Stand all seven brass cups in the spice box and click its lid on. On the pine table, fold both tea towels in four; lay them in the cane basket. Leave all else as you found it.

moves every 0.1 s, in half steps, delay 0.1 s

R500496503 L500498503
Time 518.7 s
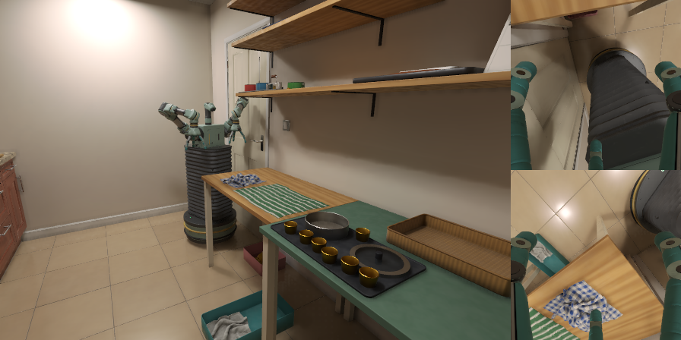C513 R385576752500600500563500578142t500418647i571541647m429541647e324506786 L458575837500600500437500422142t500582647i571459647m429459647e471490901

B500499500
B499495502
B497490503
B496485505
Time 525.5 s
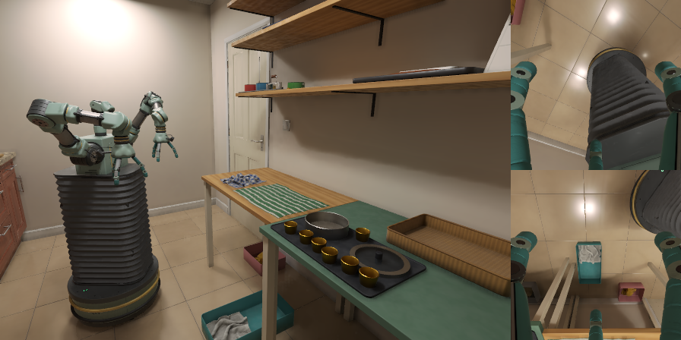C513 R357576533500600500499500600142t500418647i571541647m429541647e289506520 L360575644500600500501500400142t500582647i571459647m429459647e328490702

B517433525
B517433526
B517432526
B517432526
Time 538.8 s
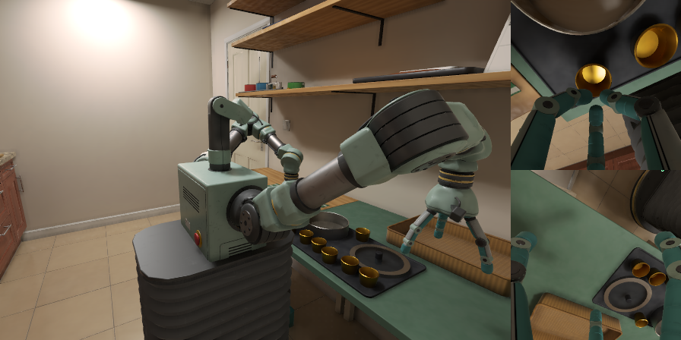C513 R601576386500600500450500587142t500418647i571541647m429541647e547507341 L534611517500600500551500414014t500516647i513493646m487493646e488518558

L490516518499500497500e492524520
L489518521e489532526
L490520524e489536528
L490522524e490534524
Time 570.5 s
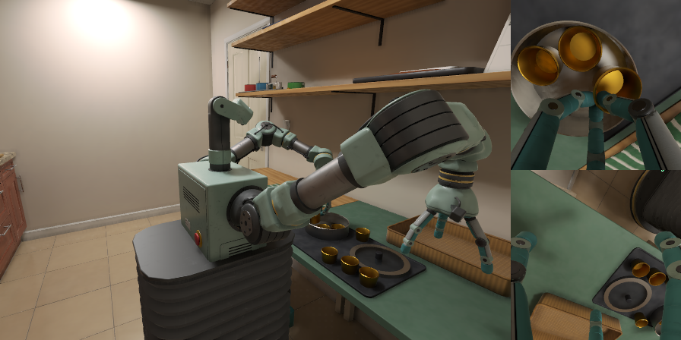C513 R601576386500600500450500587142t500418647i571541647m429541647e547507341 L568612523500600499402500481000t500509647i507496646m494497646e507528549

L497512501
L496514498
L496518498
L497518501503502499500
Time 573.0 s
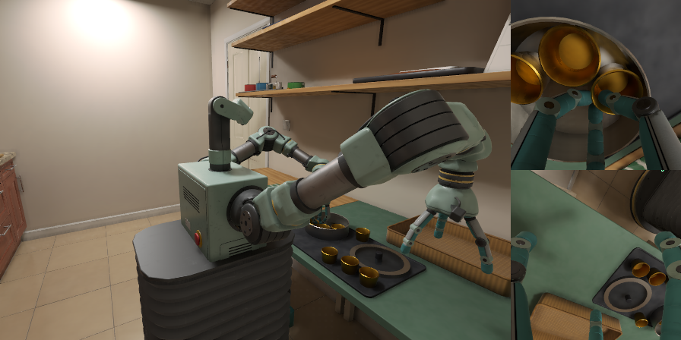C513 R601576386500600500450500587142t500418647i571541647m429541647e547507341 L568623523500600501402500482008t500513647i511494646m491494647e509534550

Lt500501500m498499500
Lm498499500
Lm498499500
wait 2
R493498506500498500500t500508500i493496500m507496500 L497490501i500500501
R491500511500496500500t500512500i490494500m510494500 L497482501
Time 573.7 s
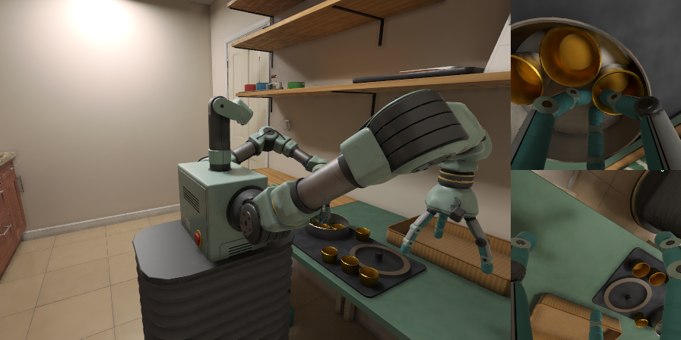C513 R601576386500600500450500587142t500418647i571541647m429541647e547507341 L568623523500600501402500482012t500514647i512493646m488493647e509534550

R485504520500492500500t500511500i490494500m510494500 L497468501
R480506526500490500500t500509499i491495499m509495499 L497458501
R477508534500486500500t500506500i491495500m509495500 L496448500
R475508539500484500500t500505500i491495500m509495500 L493440501
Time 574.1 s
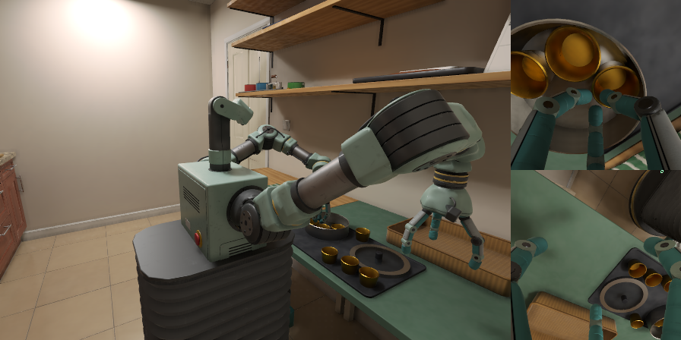C513 R599577390499600500446500584118t500433647i558533647m442533647e548506342 L568618523500600501402501482012t500514647i512493647m488493647e508530550

R472510542500484500500t500505500i490494500m510494500 L487442505500496500500
R471512544500484500500t500507500i490494500m510494500 L481448509500490500500
R470512546501482498500t500508500i490494500m510494500 L469458513500482500500
R470512546500482500500t500508500i490494500m510494500 L460466518500474500500
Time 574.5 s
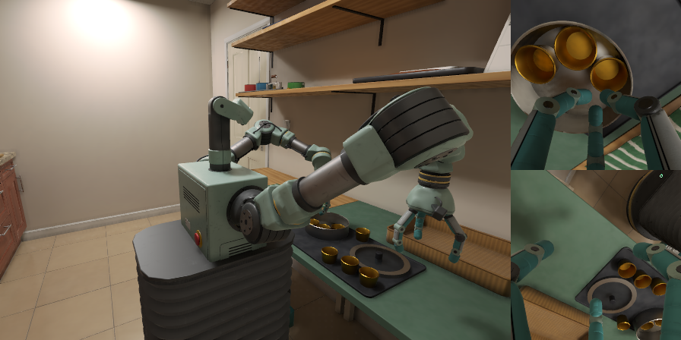C513 R595579397499600500438500579095t500440647i546527647m454527647e550505345 L566609524501600501402501479012t500514647i512493647m488493647e504525551

R470512546500482500500t500508500i490494500m510494500 L452472521500470500500e462474519
R471510544500482500500t500508500i490494500m510494500 L450476522499470502500e459478520
R471512544502482501500t500509500i489494500m511494500 L450476522500470500500e459480520
R471512544502482501500t500511500i489494500m511494500 L450478522500468500500e457484521
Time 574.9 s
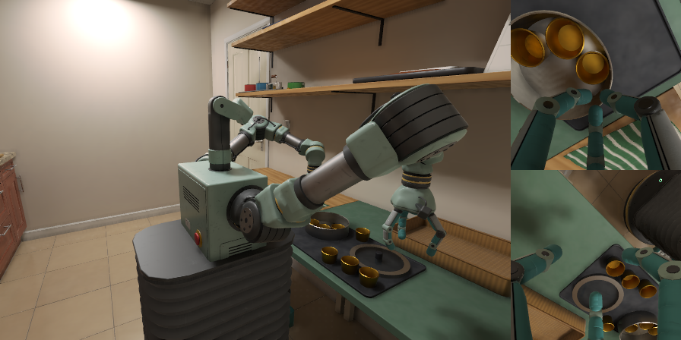C513 R590582405500600499430500571071t500450647i535520647m465520647e552504349 L558604528500600501407500462012t500514647i512493647m488493647e496521555

R471512544500482500500t500512500i489494500m511494500 L450478522500468500500e455484520
R471512544501482498500t500512500i489494500m511494500 L449478524497468501500e455486520
R471512544501484498500t500512500i489494500m511494500 L449478524497470501500
R470512546502482501500t500513500i495497500m505497500 L449476524500470500500
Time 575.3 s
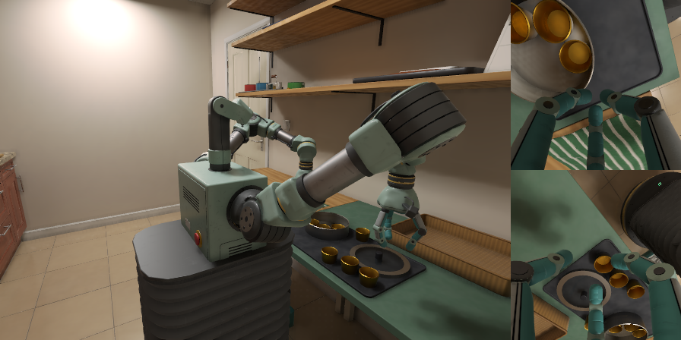C513 R585585412500600500422500563042t500464647i522513647m478513647e555503354 L550601532500600500416500445012t500514647i512493647m488493647e487517558

R471510544500482500500t500513500i495497500m505497500 L448478522500470500500e453498526
R471512544500482500500t500513500e530506532 L448478522500470500500e451508529
R473512545500482500500t500505498i490494496m510494496e534516527 L450478522500470500500e451510529
R471512544502482501500t500503499i498499499m502499499e533518529 L450480521500468500500
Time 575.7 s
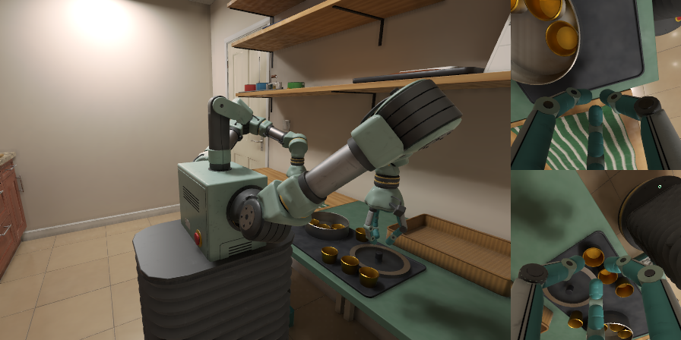C513 R581587420500600499416500554023t500480647i516510647m484510647e559503359 L541597536500600500428500431012t500514647i512493647m488493647e478517563

R472512542502484501500t500502500e531514530 L453482519500468500500
R472512542500484500500e532514533 L452484517499468502500
R472512542500482500500i502501501m498501501e532514537 L453486515499470502500
R471512544500482500500e533516540 L453488515500470500500e458510517
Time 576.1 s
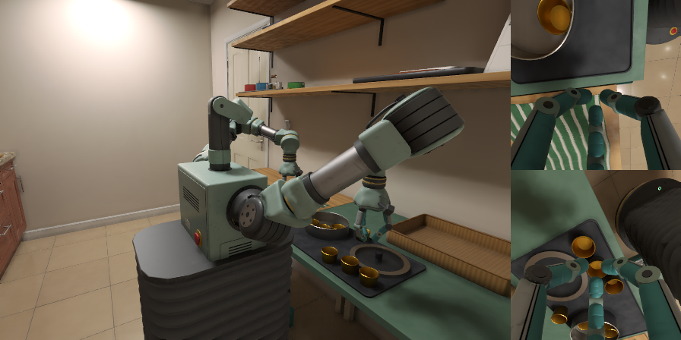C513 R577589427500600500412500547018t500482646i514508646m486508646e563505363 L534595539500600500440500420012t500514647i512493647m488493647e471517565

R473512545502482501500e533518540 L453490513500470500500e458518522
R473512545502482501500e536522539 L453490513500470500500e457520521
R472512542500482500500e535524541 L453490513500468500500
R472512542501482498500e529516545 L453490513500468500500
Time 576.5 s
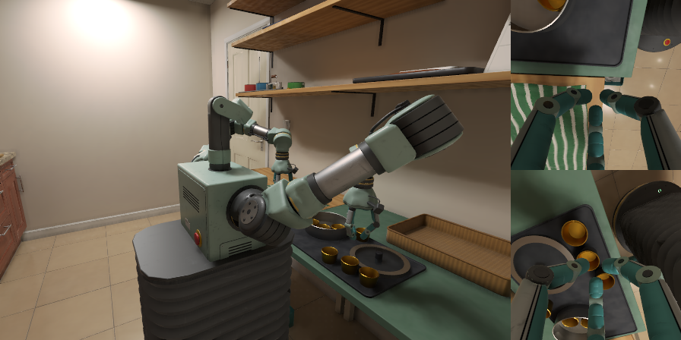C513 R572592436499600500407500536019t500482647i515509646m485509646e570508371 L525593542500600500458500409012t500514647i512493647m488493647e461520569

R472512542500484500500e522510550 L453490513500468500500
R472512542502482501500e522512550 L453490513500470500500e458516513
R472512542502482501500e527518550 L455490514499470502500e460526514
R473512543502482501500e524516551 L456490512500470500500e460524512
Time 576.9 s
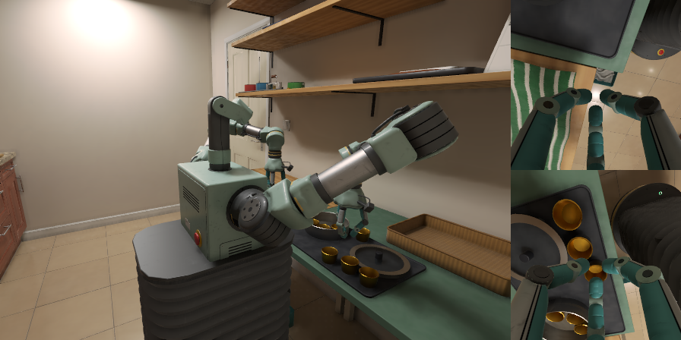C513 R567594443500600499404500527019t500482647i515509646m485509646e572510377 L518592544500600500474500403012t500514647i512493647m488493647e454521571

R473514543500484500500e518514555 L459492511500472500500e463518511
R473514543500482500500e521520554 L463492511502476501500
R472516541500482500500e534544549 L468492509501478503500
R476520538500482500500e550574542 L474492506500482500500
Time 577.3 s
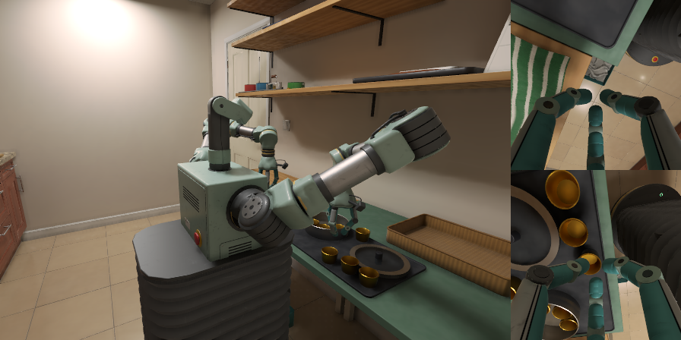C513 R562597451500600499401500515019t500482647i515509646m485509646e577514389 L511590547500600500492500400012t500514647i512493647m488493647e445525573

R478526532500486500500e557600539 L480494502500486500500
R482528527502488501500e555612534 L485496500500490500500
R486522518e538586522 L491496501
R492512508
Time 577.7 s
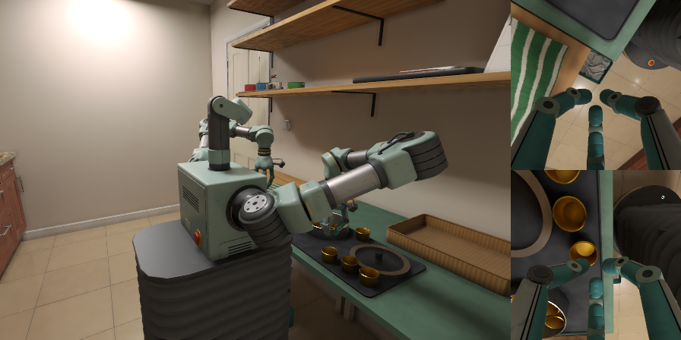C513 R559602457500600499400500506019t500482647i515509646m485509646e586531395 L507590548500600500501500400012t500514647i512493647m488493647e442526574

hold
hold
R499498497
hold
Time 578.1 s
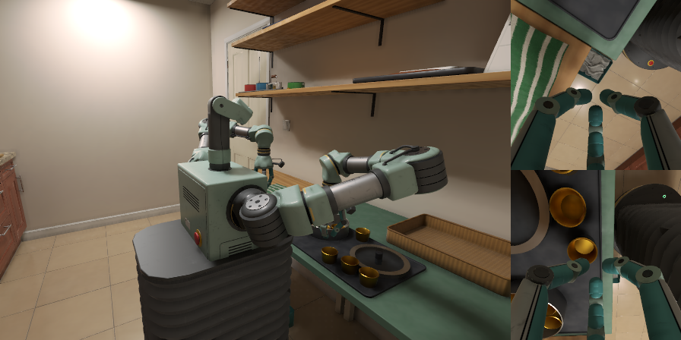C513 R558603458500600500400500505019t500482647i515509646m485509646e587532395 L507590548500600500501500400012t500514647i512493647m488493647e442526574

hold
hold
hold
R498496495 L500496496
L500496494
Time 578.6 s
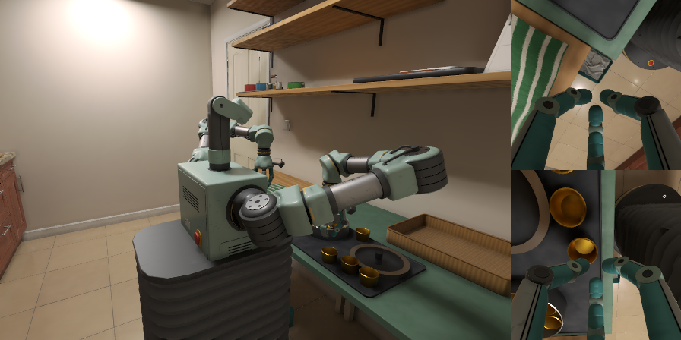C513 R558603458500600500400500506019t500482647i515509646m485509646e587532395 L507590548500600500501500400012t500514647i512493647m488493647e442526574

hold
hold
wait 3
R502496496501500498500
R505496493
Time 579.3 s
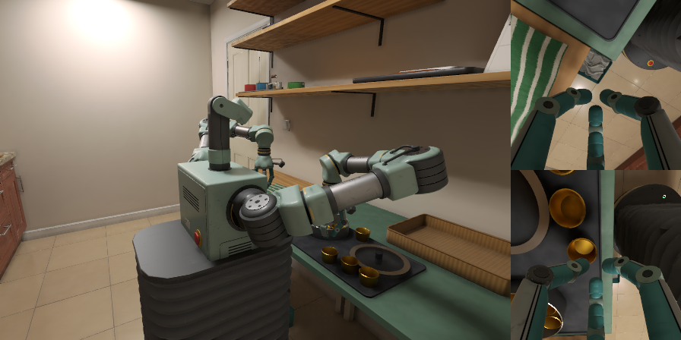C513 R558603458500600500400500506019t500482647i515509646m485509646e587532395 L507590547500600500501500400012t500514647i512493647m488493647e442525573

R511494489500502496500
R516492483498504495500
R522490479498506495500e492482482
R527488472497506492500e488476476
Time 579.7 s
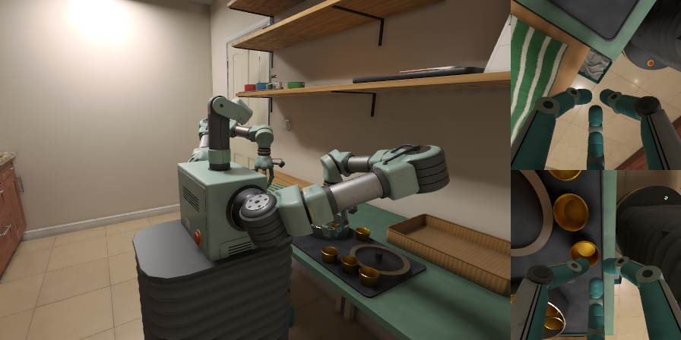C513 R561602456502600499400502507019t500482647i515509646m485509646e586530392 L507590547500600500501500400012t500514647i512493647m488493647e442525573

R533486468497508492500e485472472
R537484463496508490500e485472468
R541480459496510490500e483470463
R543478453496512488500e480470459
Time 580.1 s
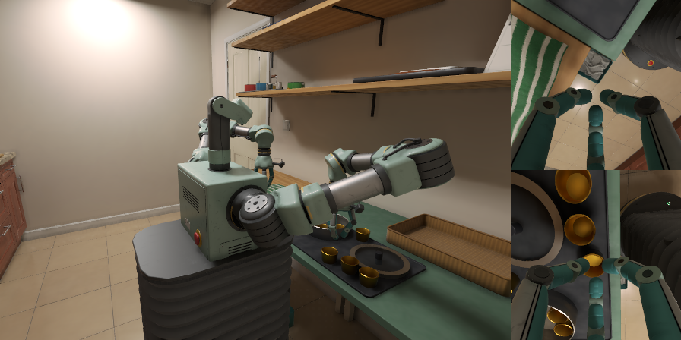C513 R567600451507600497401507511019t500482647i515509646m485509646e583525386 L507590547500600500501500400012t500514647i512493647m488493647e442525573

R546476447495514487500e476466453
R546474441495514487500e473466450
R547472435495516487500e469466444
R547470429496516488500e465466438
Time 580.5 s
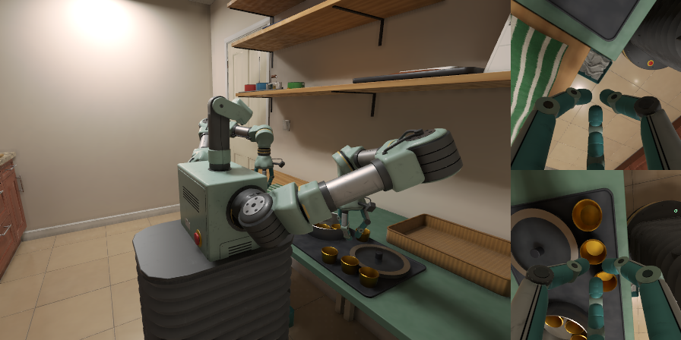C513 R575596442514599493403515519019t500482647i515509646m485509646e579519377 L507590547500600500501500400012t500514647i512493647m488493647e442525573

R547468424498518490500e462468435
R544468419498518490500e459472431
R542468415498520490500e456476430
R537470411499522491500e453484426
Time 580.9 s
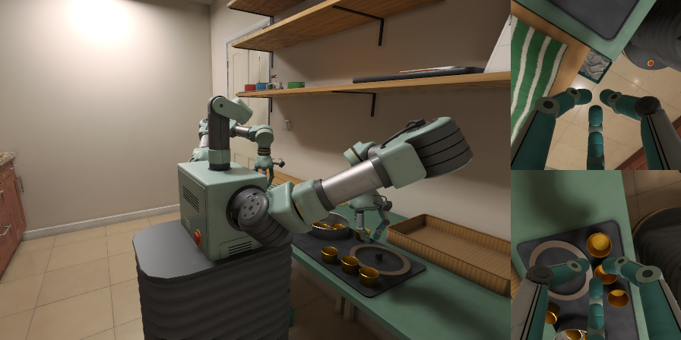C513 R583591428519598490407521529019t500482647i515509646m485509646e572514364 L507589547500600500501500400012t500514647i512493647m488493647e442525573

R531472409501522492500e450488423 L498498499
R526474407502522494500e450496423
R519480406504520495500e448502422
R514486408507520499500e448510422
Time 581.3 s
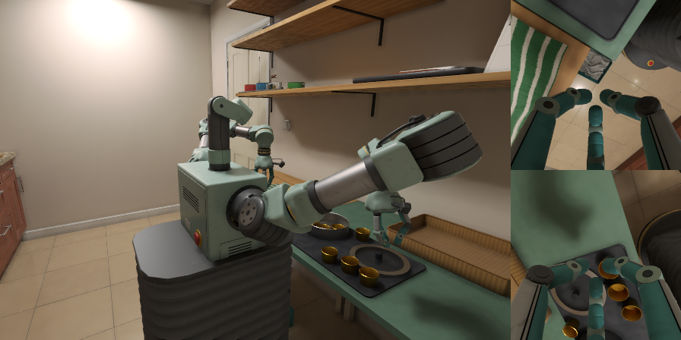C513 R589587415521597489411524540019t500482647i515509646m485509646e565513354 L507590547500600500501500400012t500514647i512493647m488493647e442525573

R508492412509520499500e448518422
R504498417510518502500e449528425
R498506421511516505500e452536428
R494514430513514505500e455544431
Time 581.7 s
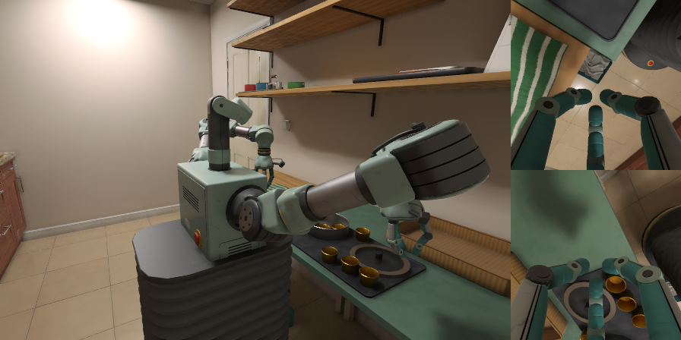C513 R591586398520598492417521552019t500482647i515509646m485509646e553519336 L507590547500600500501500400012t500514647i512493647m488493647e442526573

R490520440515510506500e460552436
R487528449517508507500e466562441
R484534461518504510500e472566447
R483538473520502510500e480570455
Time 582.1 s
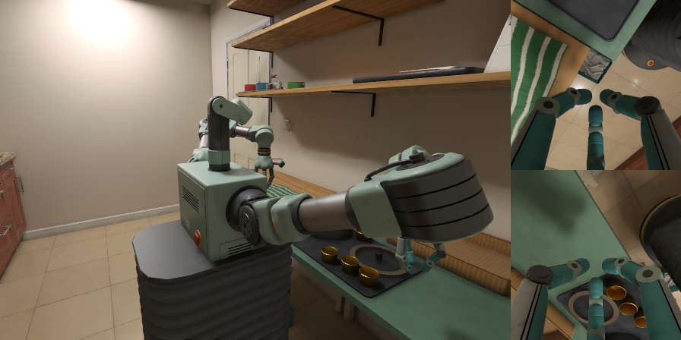C513 R589590388515599501420512559019t500482647i515509646m485509646e546529324 L507590547500600500501500400012t500514647i512493647m488493647e442525573

R483542489521498511500e489574465
R482544501521494511500e495580470
R481546514520488510500e506582481
R481544525520486510500e514582488
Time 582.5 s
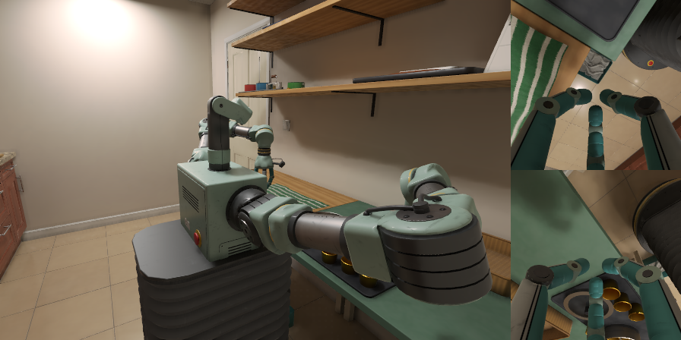C513 R587598386509599514419499558019t500482647i515509646m485509646e544543318 L507590547500600500501500400012t500514647i512493647m488493647e442525573

R481542535520482510500e522580498
R483538545518478510500e532576507
R482536553516476509500e540574512
R484530560515474506500e543568522
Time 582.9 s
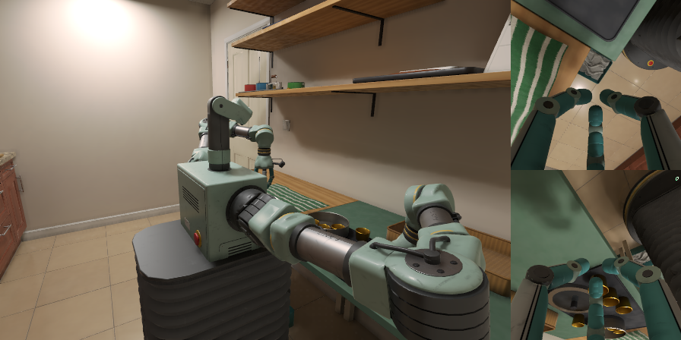C513 R584605393500597526413488548019t500482647i515509646m485509646e548556318 L507590547500600500501500400012t500514647i512493647m488493647e442525573

R482524564515470506500e547562528
R482518568514468504500e551552534 Le504498500
R482514568510468502500e555542540
R482508568507466499500e557528545
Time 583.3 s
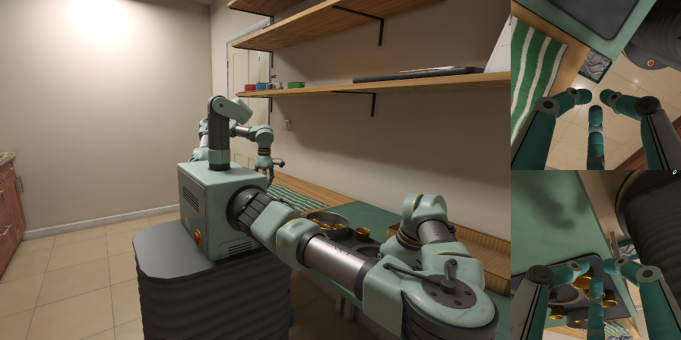C513 R581610404492594533407481531019t500482647i515509646m485509646e556565323 L507590547500600500501500400012t500514647i512493647m488493647e442525574

R481504568505466498500e559518551
R482502564503466497500e557508552
R484498558500466496500e556502553
R485494552498466495500e553490555
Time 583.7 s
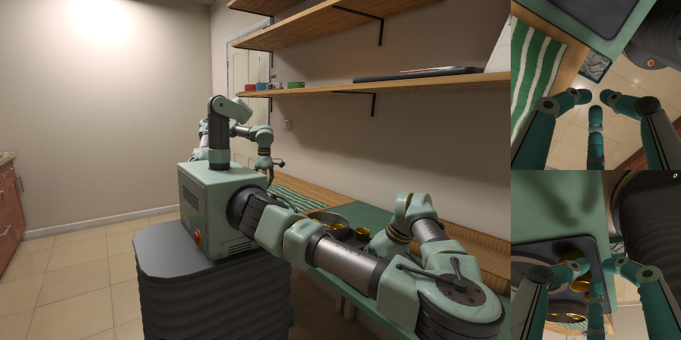C513 R578611416486593533402481510019t500482647i515509646m485509646e566567332 L507590547500600500501500400012t500514647i512493647m488493647e442525573

R486492548497466492500e549482553
R487492542495468491500e546474551
R489490537493470491500e541468552 Le504500500
R491488531491472490500e536462549
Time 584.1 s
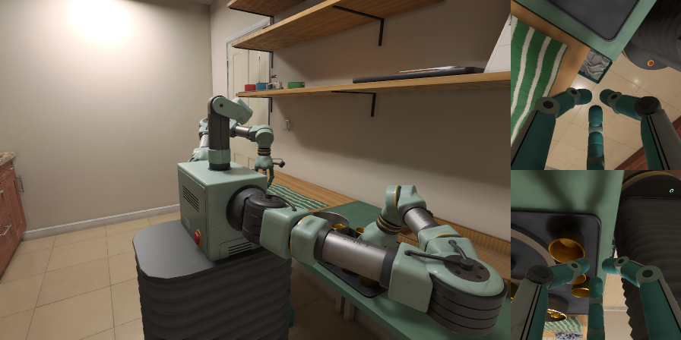C513 R576610424484595528401486491019t500482647i515509646m485509646e573563340 L507590547500600500501500400012t500514647i512493647m488493647e442525573

R494488526489474489500e533460551
R493488521489476489500e527458544
R496488516489478489500e523456544
R497486512489480489500e518454536
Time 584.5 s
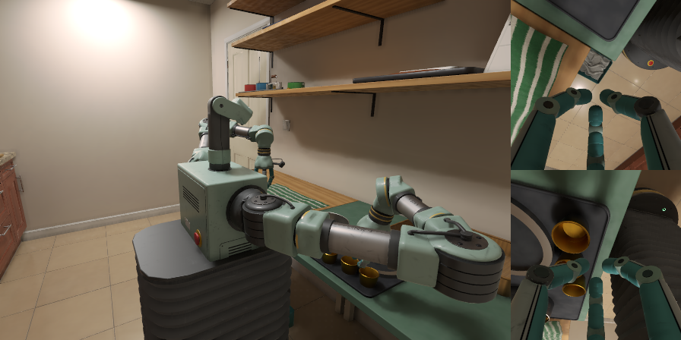C513 R575609429486597519403491476019t500482647i515509646m485509646e578556348 L507590547500600500501500400012t500514647i512493647m488493647e442525573

R501486507488482488500e515454537
R502486505488484488500e512454533
R504486502489486489500e507456529
R504486500489488489500e505458524
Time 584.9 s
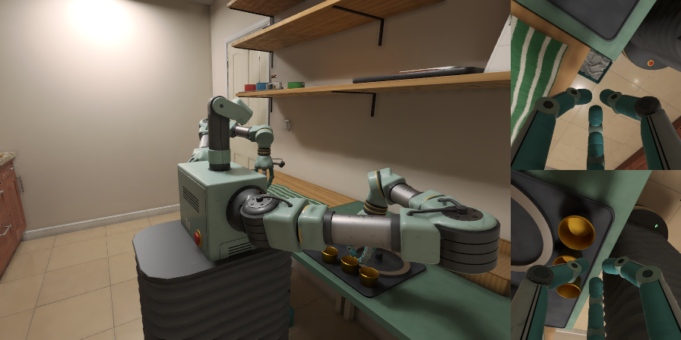C513 R576607430491599511406495466019t500482647i515509646m485509646e580548354 L507590547500600500501500400012t500514647i512493647m488493647e442525573

R505486498491488490500e503464523
R503488497490490492500e503464525
R503488497492492492500e500468520
R503488497492494492500e501472518
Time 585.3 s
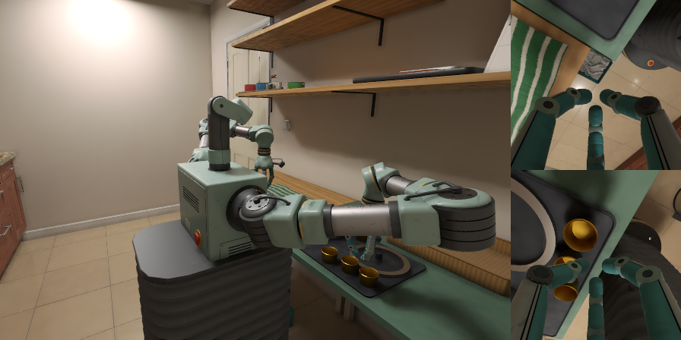C513 R577605429496600505408498460019t500482647i515509646m485509646e580541357 L507590547500600500501500400012t500514647i512493647m488493647e442525573

R504490495494496493500e499476513
R502492494495496496500
R502494496497496497500
R501494498496498498500
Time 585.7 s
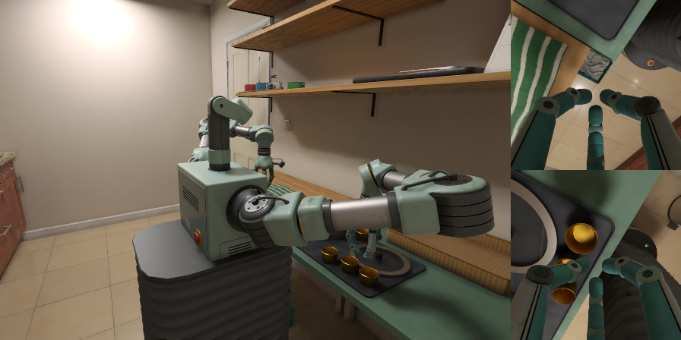C513 R578604429499600501410500457019t500482647i515509646m485509646e580538358 L507590547500600500501500400012t500514647i512493647m488493647e442525573

hold
hold
hold
R496504498
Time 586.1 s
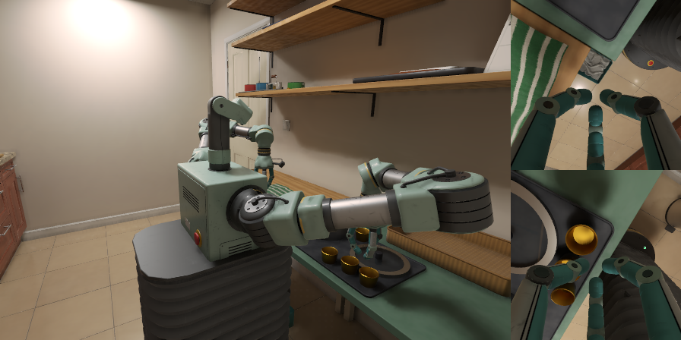C513 R578603429500600500410500457019t500482647i515509646m485509646e580538359 L507590547500600500501500400012t500514647i512493647m488493647e442525573

R496512498
R498522499
R498530499
R498536499
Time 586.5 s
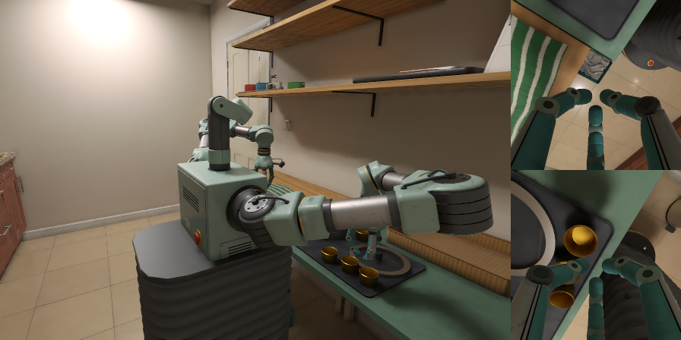C513 R578607429500600500410500457019t500482647i515509646m485509646e581539359 L507590547500600500501500400012t500514647i512493647m488493647e442525573

R499540497
R498542499
R498542499
R498542499
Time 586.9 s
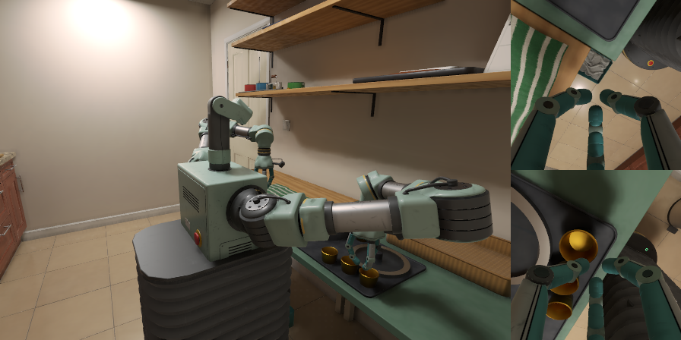C513 R578614429500600500410499457019t500482647i515509646m485509646e582543360 L507590547500600500501500400012t500514647i512493647m488493647e442525573

R498540499
R498536499
R498532499
R498524499e505510504
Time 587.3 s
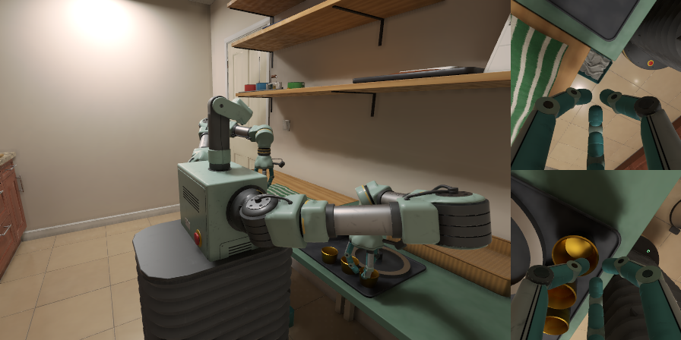C513 R578621429500600500410500457019t500482647i515509646m485509646e584547361 L507590547500600500501500400012t500514647i512493647m488493647e442525573

R498518499e504506506
Re502498505
R498502499
hold
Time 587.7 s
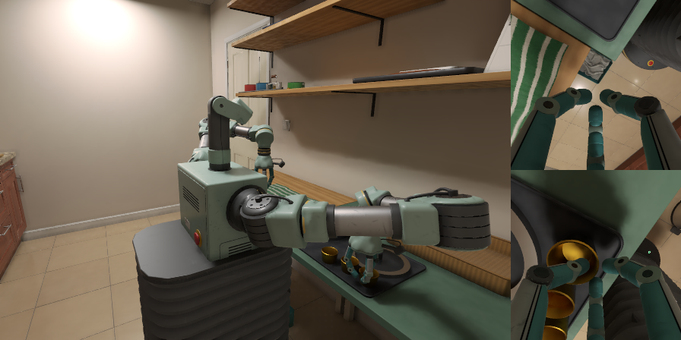C513 R578624429500600500410500457019t500482647i515509646m485509646e584547361 L507590547500600500501500400012t500514647i512493647m488493647e442525573

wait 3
Rt500505500i496498500m504498500
hold
Rt500505500i496497500m504497500
Rt500505500i496497500m504497500
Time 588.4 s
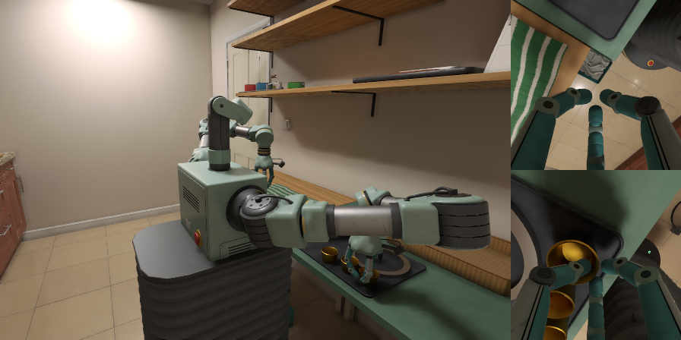C513 R578624429500600500410500457012t500487647i512507647m488507647e584547361 L507590547500600500501500400012t500514647i512493647m488493647e442525573

Rt500505500i496497500m504497500
Rt500505500i495498500m505498500
Rt500500499i499500500m505497500
Rt500504498i495496497m505497497
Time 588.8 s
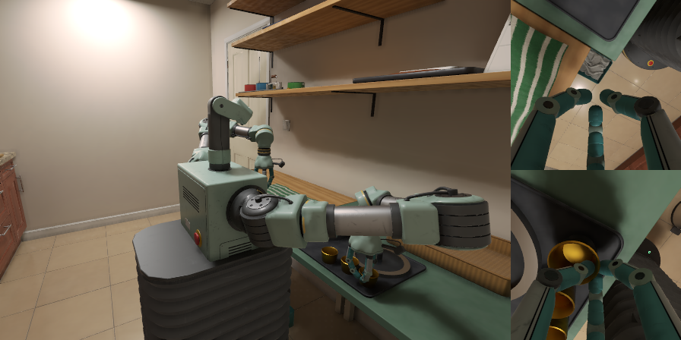C513 R578624429500600500410500457005t500490647i509506647m491505647e584547361 L507590547500600500501500400012t500514647i512493647m488493647e442525573

Rt500509495i491493493m509494493
hold
Ri493494495m507494495
Ri494494496
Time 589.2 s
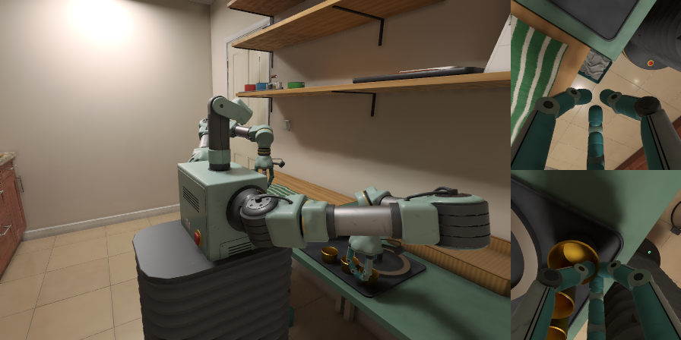C513 R578624429500600500410500457001t500491646i507505646m493505646e584547361 L507590547500600500501500400012t500514647i512493647m488493647e442525573

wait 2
R498490499
R498480499
R498466499
R498454499i495493496m506493495
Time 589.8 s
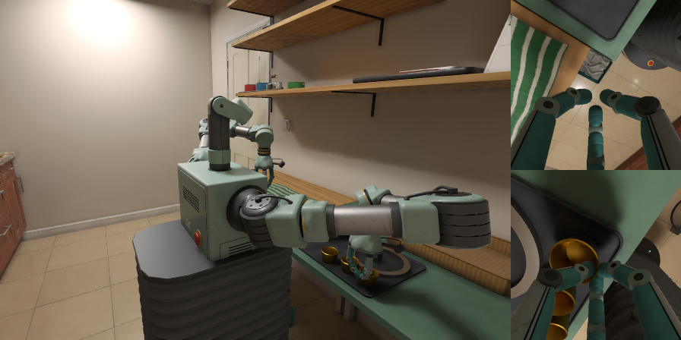C513 R578622429500600500410500457001t500491646i507505646m493505646e584547361 L507590547500600500501500400012t500514647i512493647m488493647e442525573

R497440497
R498430499
R497426501
R500430506
